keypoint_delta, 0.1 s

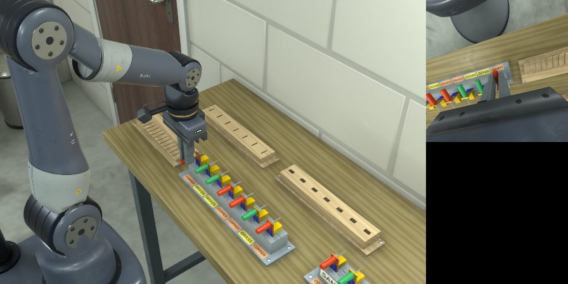R -92 744 880, -1 100 0, -57 0 82, 10. Base. Camera 827, -3 62 78, 100 4 0

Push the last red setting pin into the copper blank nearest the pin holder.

R510500507495500508506501491
